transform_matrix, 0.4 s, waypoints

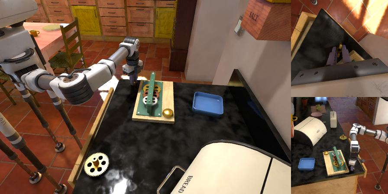R 647 275 16, 0 0 -100, 40 92 0, 16. Base. Camera 943 -419 546, -23 72 -65, 95 31 0
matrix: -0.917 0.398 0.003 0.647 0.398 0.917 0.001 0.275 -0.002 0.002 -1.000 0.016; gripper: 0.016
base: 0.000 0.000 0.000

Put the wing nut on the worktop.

matrix: -0.917 0.398 0.000 0.647 0.398 0.917 0.001 0.275 0.001 0.001 -1.000 0.014; gripper: 0.041
